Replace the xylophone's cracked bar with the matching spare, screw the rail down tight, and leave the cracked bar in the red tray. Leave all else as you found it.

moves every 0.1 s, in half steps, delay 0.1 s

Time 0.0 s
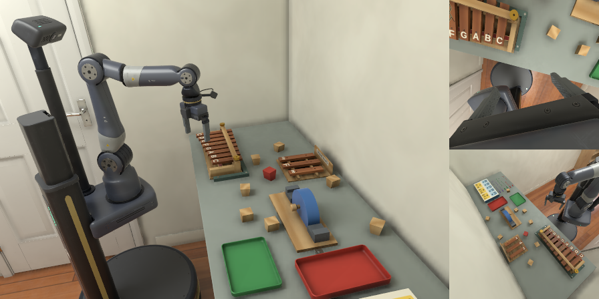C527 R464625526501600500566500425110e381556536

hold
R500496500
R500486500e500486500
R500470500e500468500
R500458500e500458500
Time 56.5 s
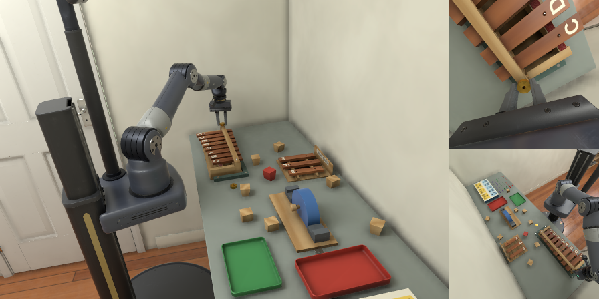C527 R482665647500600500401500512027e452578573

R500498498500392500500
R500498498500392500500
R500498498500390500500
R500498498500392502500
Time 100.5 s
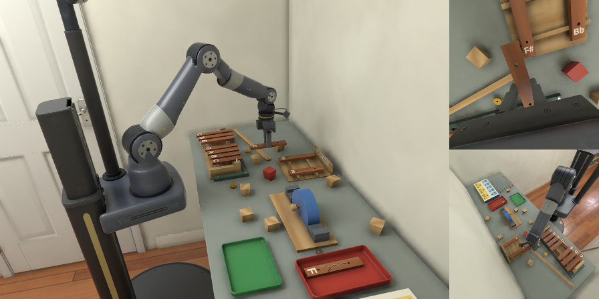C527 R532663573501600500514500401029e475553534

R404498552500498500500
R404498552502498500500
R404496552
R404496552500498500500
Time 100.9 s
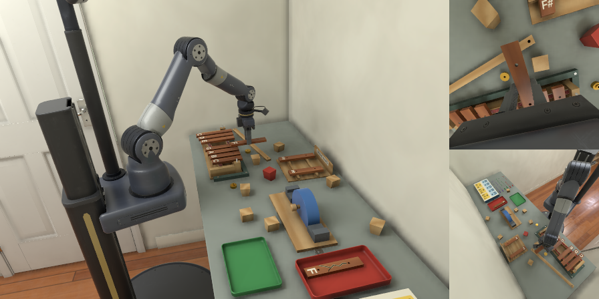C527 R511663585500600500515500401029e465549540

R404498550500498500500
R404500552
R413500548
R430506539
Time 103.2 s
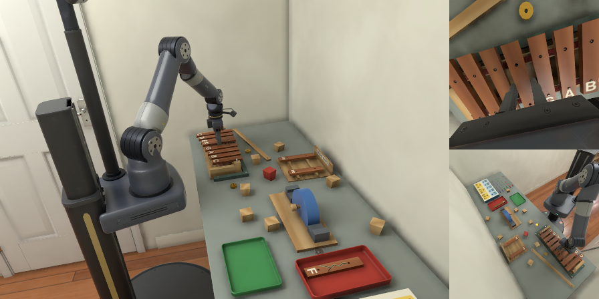C527 R478670603500600500517500401029e450549552

R500508498
hold
R498500498
hold
R500500498
hold
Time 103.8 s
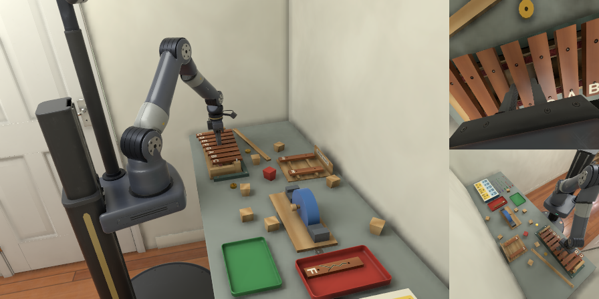C527 R478672603500600501517500401029e451550553

hold
R498498498500500500510
R498498498500500500503
R500496498
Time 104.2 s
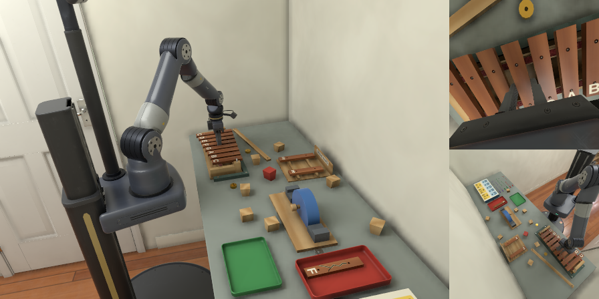C527 R478672603500600500517500401032e451550553

R500490498
R500482498
R498474498
R504462501500498500504
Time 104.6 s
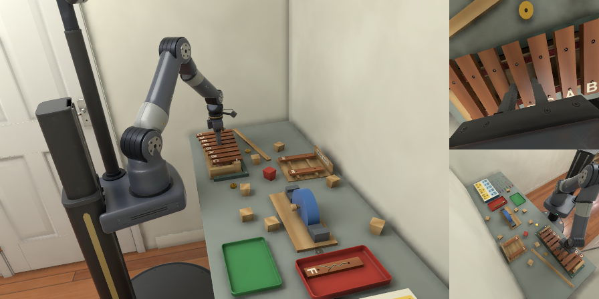C527 R478670603500600500517500401032e450549552

R515446505500496500500
R540448517500494500500
R568464532500490500500
R588484542500486500500
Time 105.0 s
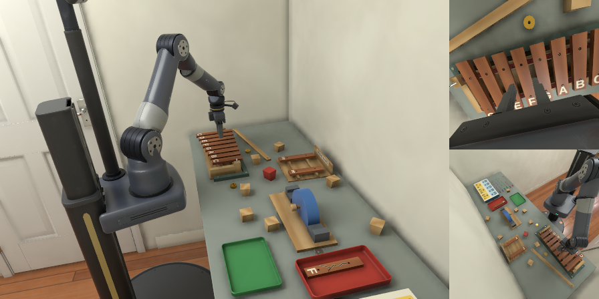C527 R482660605500600500520500402036e450546549

R597494547500484500500
R597498547500486500500
R596500545500486500500
R581504538502488498500
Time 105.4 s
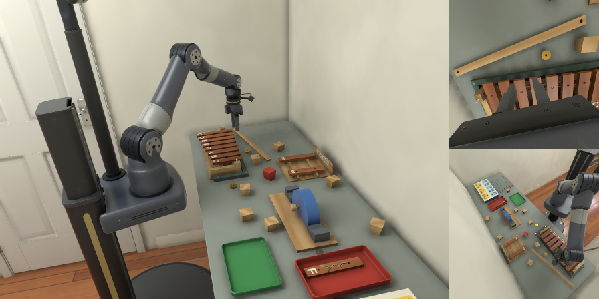C527 R502658615499600500530500405036e461558555

R560510529502492498500
R534510516
R513506504500498498500
hold
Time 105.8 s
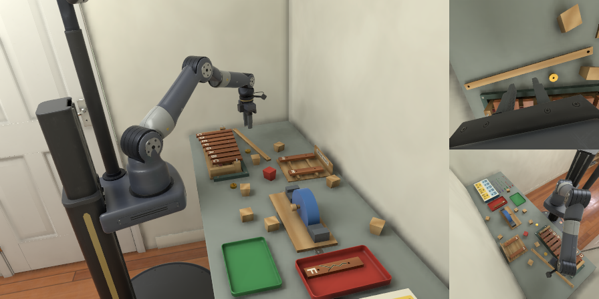C527 R516660622500600500536500407036e468570559

hold
hold
hold
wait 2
R498498498500458500500
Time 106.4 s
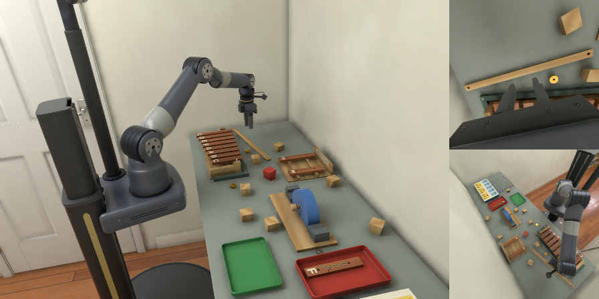C527 R516660622500600500537500407036e468570559

R500498498500416502500
R500498498500404502500
R498498498502402500500
R498498498502402500500
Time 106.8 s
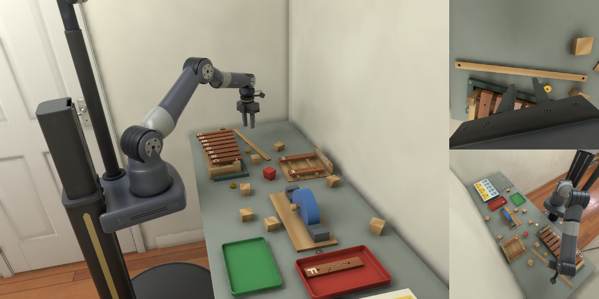C527 R516660622500600500577500436036e469571559

R498500498500404500500
R498518498500424500500
R498536500500448500500
R498558500500460500500
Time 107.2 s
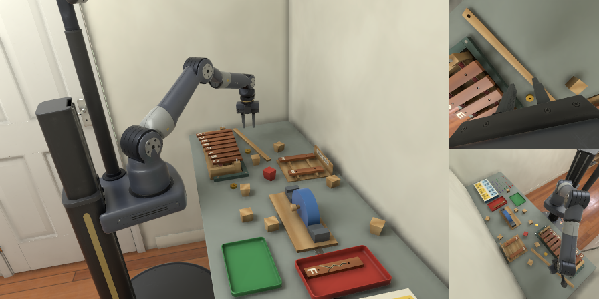C527 R516662622500600500600500497036e469571559

R498570500500464500500
R498566498500462500500
R498552498502464500500
R498536498502478500500
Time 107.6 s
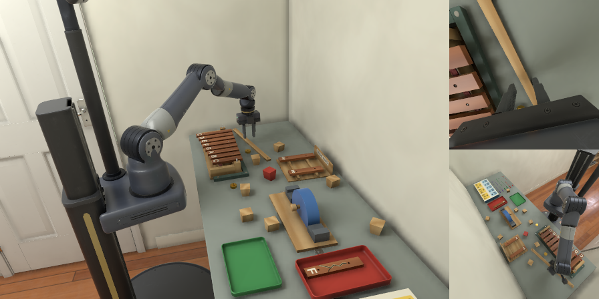C527 R516676622500600500596500527036e471578562

R498524498
R498514498
R498508498
R500504498
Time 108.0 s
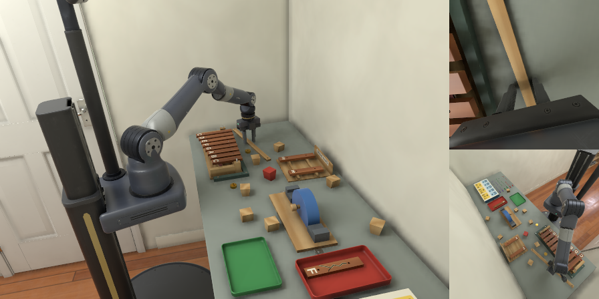C527 R516682622499600500593500536036e472582563

hold
hold
R498498498500500500476
hold
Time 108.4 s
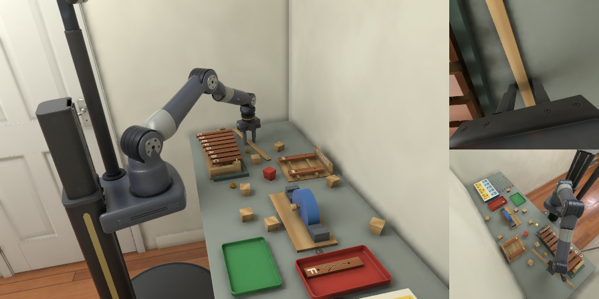C527 R516683622500600500593500536036e472582564

hold
hold
hold
hold
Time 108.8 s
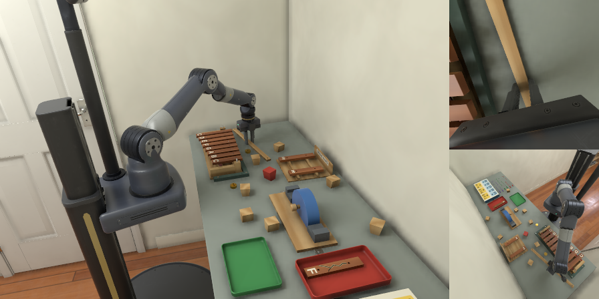C527 R516683622500600500593500536021e472582564

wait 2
R500490498
R500480498
R500468498
R498458498
R493444495500502500500
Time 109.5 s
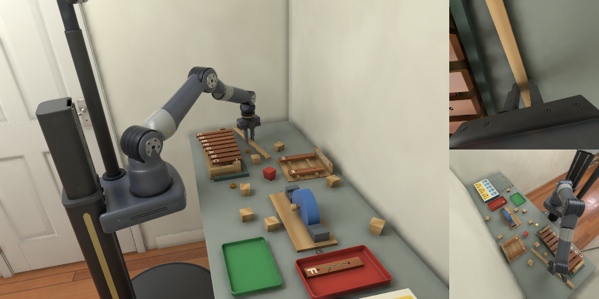C527 R516680622500600500593500536021e471580563

R488432488500504500500
R472430473500508500500
R455438458500512500500
R437456444500516500500
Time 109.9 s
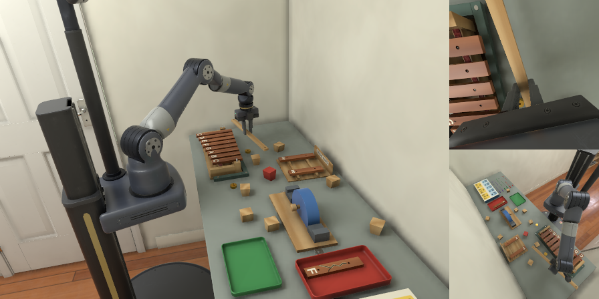C527 R513667620500600500594500533021e468570559

R428478435498516500500
R424492432498514502500
R430498437500512502500
R447506452500510500500
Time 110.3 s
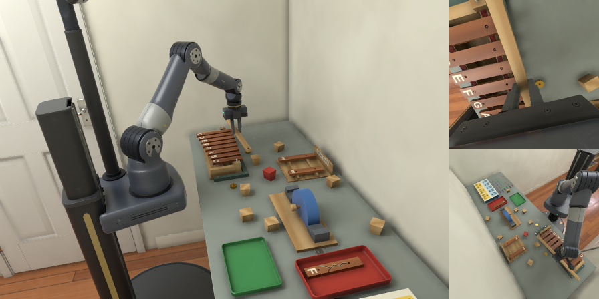C527 R498661607500600500598500522021e459553551

R467510468500506500500
R483508483
hold
R498500498
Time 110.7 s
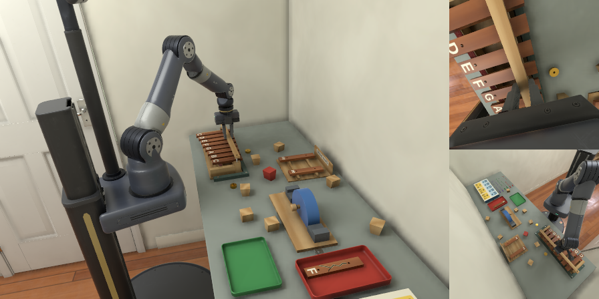C527 R490663599500600500599500517021e455548547

R500500498
R500500498500502500500
hold
R500498498500500500500
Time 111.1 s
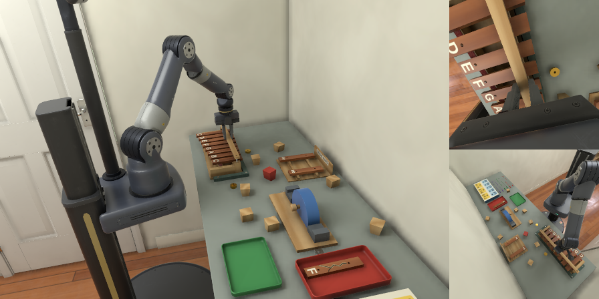C527 R490663599500600500599500516021e455548547

hold
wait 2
R498502498
R500504498
R500508498
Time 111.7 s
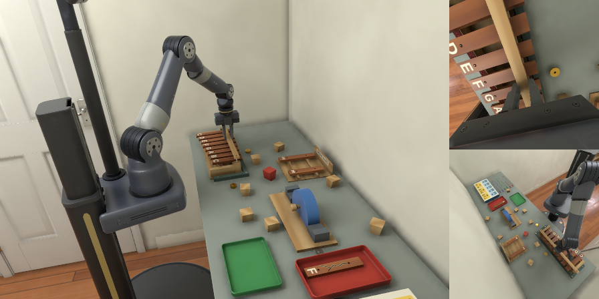C527 R490664599500600500599500516021e455548548

R500508498
R498510498
R498510498
R498510498
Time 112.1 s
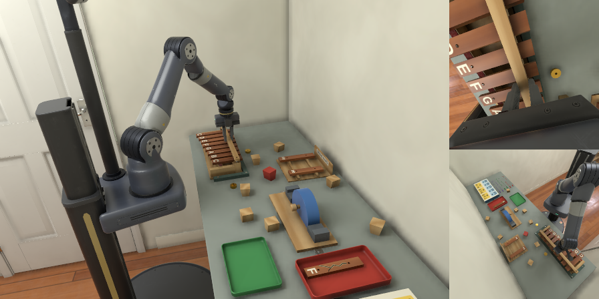C527 R490666600500600500599500516021e456549549

R498508498
R498508498
R500504498
R500502498
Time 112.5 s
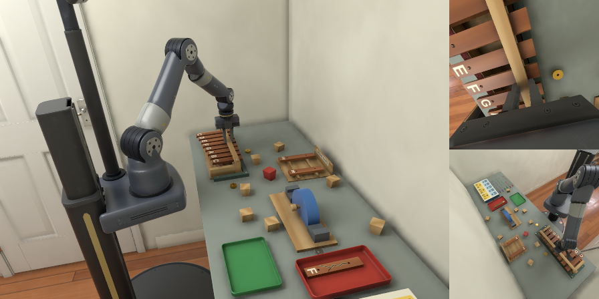C527 R490669600500600500599500516021e456550550

hold
hold
R498500498500500500515
hold
hold
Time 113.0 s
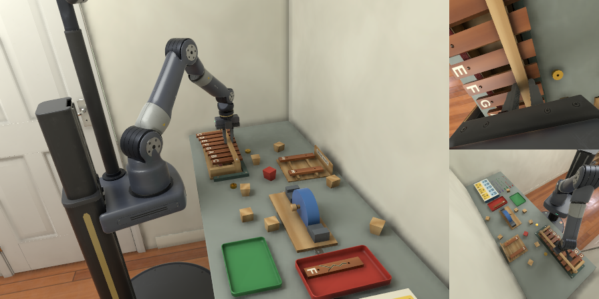C527 R490669600500600500599500516026e457551550

R500498498
R500494498
R501488496
R501478496
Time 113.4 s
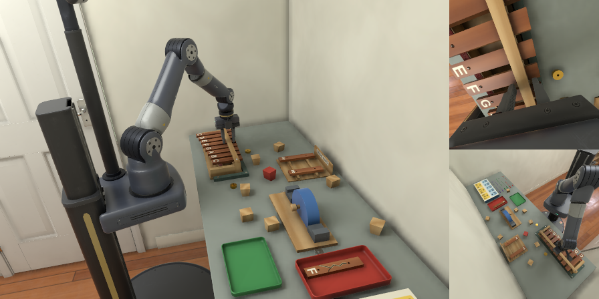C527 R490668600500600500599500516036e457551550

R500470498
R511470498500494500508
R538482494500478500500
R566496491500466500500
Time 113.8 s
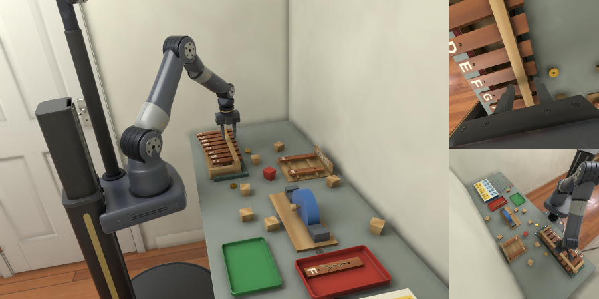C527 R492663599500600500598500521044e456548548

R585508490500464500500
R587520491500462500500
R562542492502462500500
R534556494502462500500
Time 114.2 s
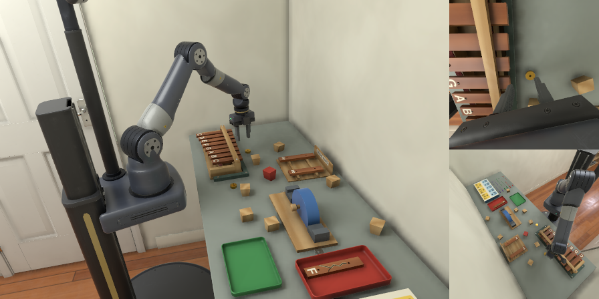C527 R510666598499600500588501547044e465554548

R511552496500462498500
R502538498500466498500
R498520498
R498506498500496500500
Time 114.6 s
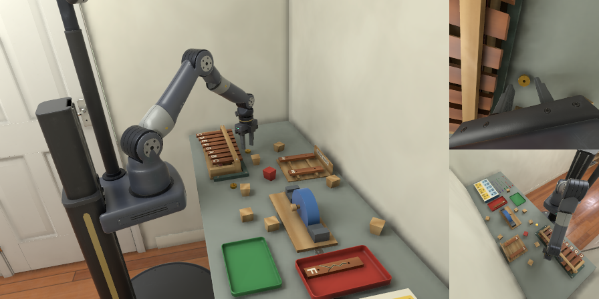C527 R512676598500600500573500568044e470561551

hold
hold
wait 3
R500512498500514498500
R500526498500526498500
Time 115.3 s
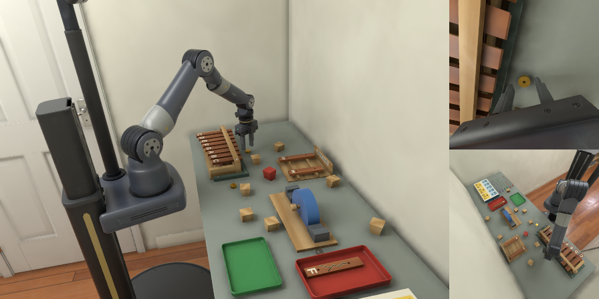C527 R512677598500600500573500568044e470562551

R498526498500518500500
R498518498502506500500
R498510498
R498506498500500500475
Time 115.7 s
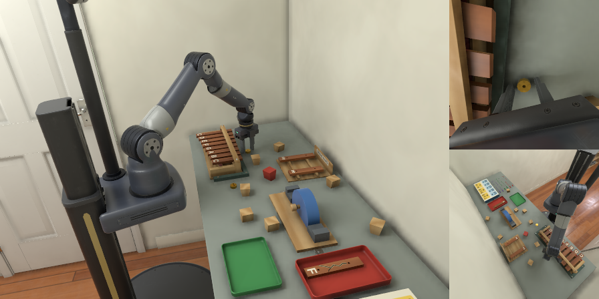C527 R512682598500600500581500559044e471565552

hold
hold
hold
hold
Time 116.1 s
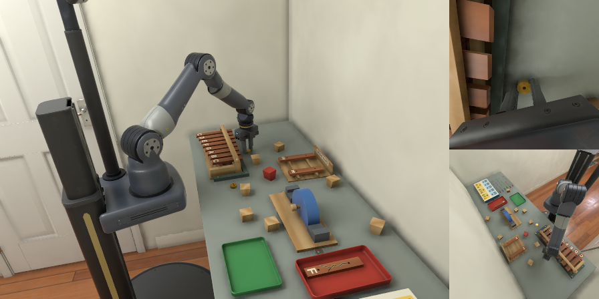C527 R512683598500600500581500559027e472566553

R500490498
R500480498
R498470498500500500504
R498458498500496500500
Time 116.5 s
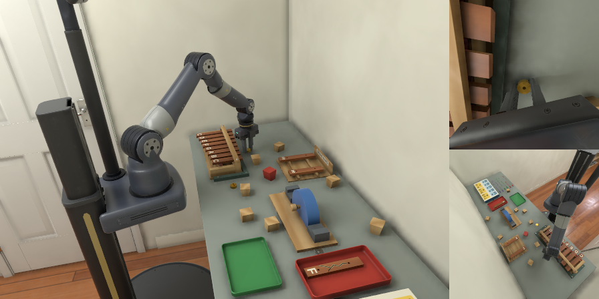C527 R513681598500600500581500559026e471565552

R495440503500484500500
R490428510500470500500
R479424529500462500500
R465430549500460500500
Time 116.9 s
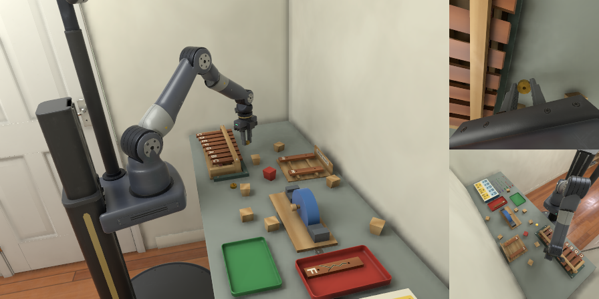C527 R512670599500600500573500568026e468558549

R454450567500462500500
R446470580500462500500
R441488583502462500500
R438494587502462500500
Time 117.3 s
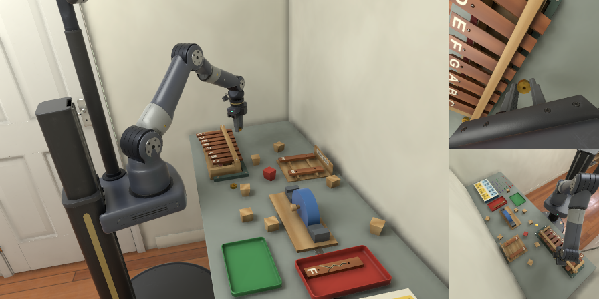C527 R502659613500600500550500586026e460557554

R440498587500462500500
R441500585500462500500
R443500584502464500500
R446500580502462500500
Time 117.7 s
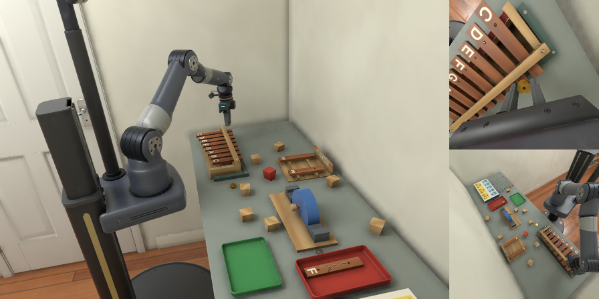C527 R489658633500600500523500597026e454564564

R458506558500462502500
R472510536500466502500
R487508518502478500500
R495504503
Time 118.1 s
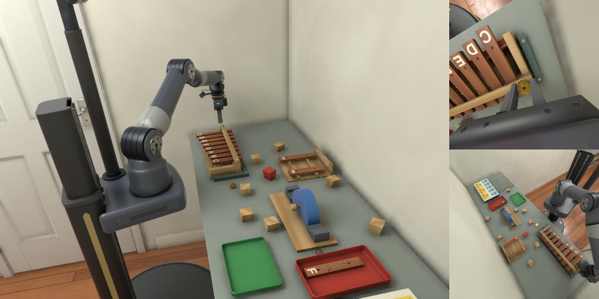C527 R479660646500600499495501600026e450574572

hold
hold
hold
hold
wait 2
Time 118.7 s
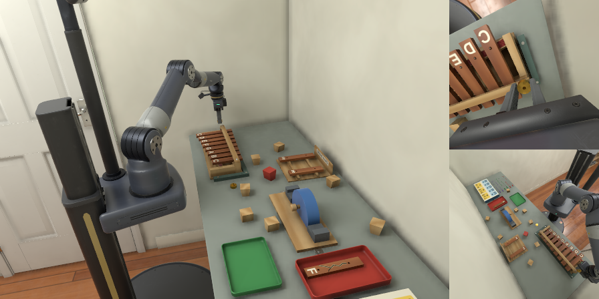C527 R479660647500600500492500600026e450574572

R500498498
R504500499
R506504499
R509504497
R509504497
R509504497
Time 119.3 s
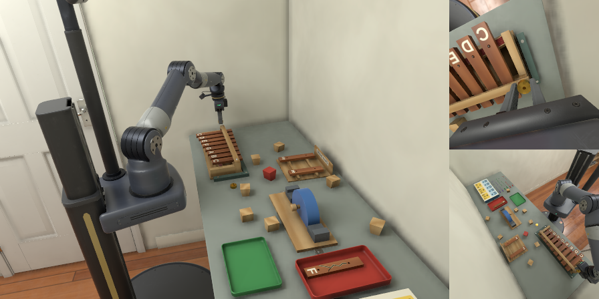C527 R480661647500600500492500600026e451575572

R506506499
R504506499
R500508498
R498508498
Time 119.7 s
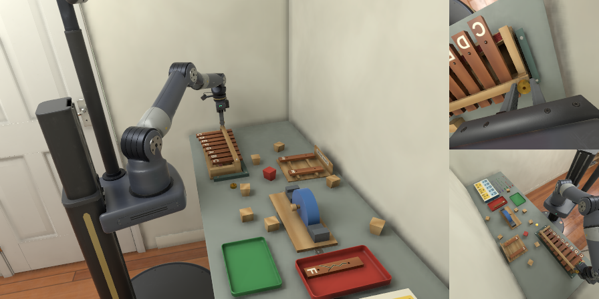C527 R482663647500600500492500600026e452577573

R498506498
hold
hold
R498498498500546500500
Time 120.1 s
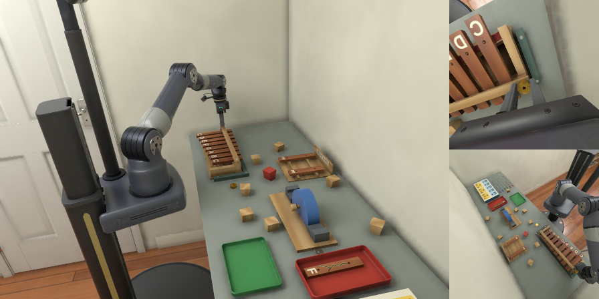C527 R482665647500600500492500600027e452577573

R498500498500590500500
R498500498500606500500
R498498498500610498500
R499498496500608498500
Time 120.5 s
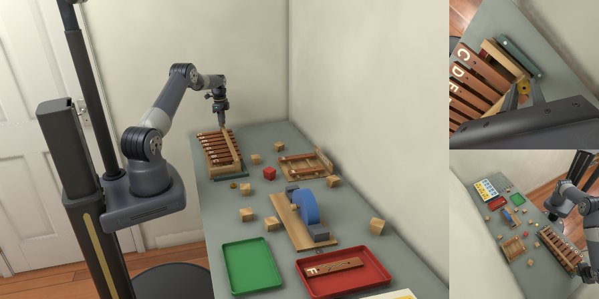C527 R482665647500600500544500590026e452577573

R499500496500610500500
R499500496500610500500
R499500496500608500500
R499498496500606498500
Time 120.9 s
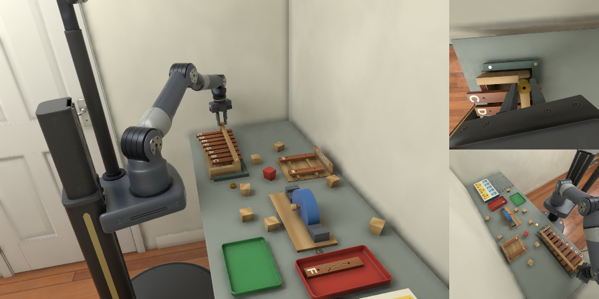C527 R482665647500600500596500528026e452578573

R499498496500610498500
R499498496500610500500
R499498496500610500500
R499498496500608498500
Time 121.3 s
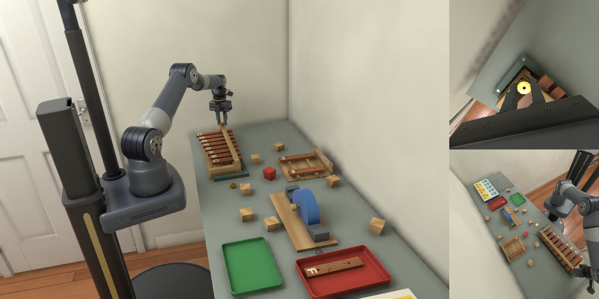C527 R482665647500600500587500450026e452577573

R498498498500608498500
R498498498500610500500
R498498498500610500500
R498498498500610500500
